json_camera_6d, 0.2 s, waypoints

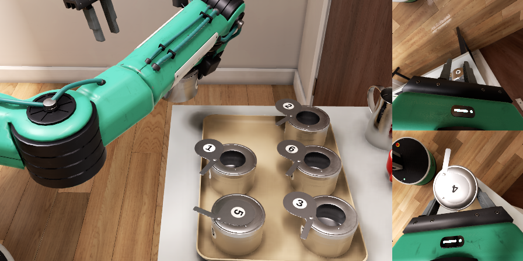R -27 -100 982, -31 52 80, 69 -46 56, 86. L -186 -207 995, 22 79 57, 65 -55 52, 29. Camera 663, 0 -78 -63
{"right": {"position": [-0.027, -0.100, 0.982], "rotation": [-0.658, -0.722, 0.213, 0.687, -0.460, 0.562], "gripper": 0.086}, "left": {"position": [-0.186, -0.207, 0.995], "rotation": [-0.724, -0.263, 0.637, 0.654, -0.553, 0.516], "gripper": 0.029}}

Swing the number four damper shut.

{"right": {"position": [0.067, -0.070, 0.956], "rotation": [-0.679, -0.704, 0.206, 0.665, -0.473, 0.578], "gripper": 0.078}, "left": {"position": [-0.190, -0.197, 0.982], "rotation": [-0.948, -0.014, 0.317, 0.264, -0.589, 0.764], "gripper": 0.034}}
